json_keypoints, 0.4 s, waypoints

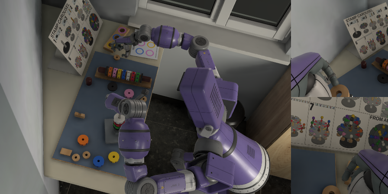R 630 -453 32, 12 32 -94, 94 -35 0, 27, tips 16 18 106, 16 76 108, 6 44 74, -10 40 66. L 515 16 295, -11 -33 -94, -96 27 2, 19, tips 17 -23 107, 18 -68 108, 6 -45 63, -10 -43 56. Base. Camera 390 740 1539, 2 -54 -84, -97 -21 12
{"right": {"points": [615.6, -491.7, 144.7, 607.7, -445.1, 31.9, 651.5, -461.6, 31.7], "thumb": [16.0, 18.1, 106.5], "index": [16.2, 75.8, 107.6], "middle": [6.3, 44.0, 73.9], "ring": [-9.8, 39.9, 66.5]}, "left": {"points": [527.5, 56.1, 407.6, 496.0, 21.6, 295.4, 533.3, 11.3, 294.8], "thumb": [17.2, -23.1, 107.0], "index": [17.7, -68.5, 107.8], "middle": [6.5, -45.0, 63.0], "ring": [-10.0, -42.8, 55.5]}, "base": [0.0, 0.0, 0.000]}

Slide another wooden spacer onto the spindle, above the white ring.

{"right": {"points": [615.5, -491.7, 144.7, 607.4, -445.0, 32.0, 651.7, -461.6, 31.8], "thumb": [16.7, 17.7, 106.8], "index": [16.2, 76.2, 107.5], "middle": [6.3, 44.1, 74.0], "ring": [-9.8, 39.9, 66.6]}, "left": {"points": [524.3, 38.4, 398.5, 498.3, 1.1, 286.8, 521.2, -5.3, 286.1], "thumb": [17.6, -31.6, 104.1], "index": [19.1, -58.6, 103.9], "middle": [6.5, -45.1, 63.0], "ring": [-9.9, -42.8, 55.5]}, "base": [-0.2, 0.2, 0.000]}
